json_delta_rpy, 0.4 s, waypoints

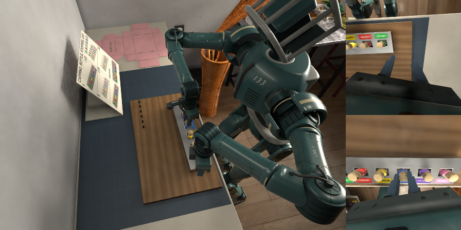R 348 -29 77, 0 0 -100, 23 -97 0, 21. L 375 241 161, 0 0 -100, 28 96 0, 45. Base. Camera 551 572 914, -14 -61 -78, -98 22 0

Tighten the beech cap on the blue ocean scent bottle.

{"right": {"position": {"x": 1.0, "y": -0.1, "z": 0.0}, "rotation": {"roll": 0.1, "pitch": 0.1, "yaw": -55.2}, "grip": 0.00}, "left": {"position": {"x": 0.0, "y": 0.2, "z": 0.1}}, "base": {"forward": -0.1, "left": -0.1, "turn_left": 0.0}}
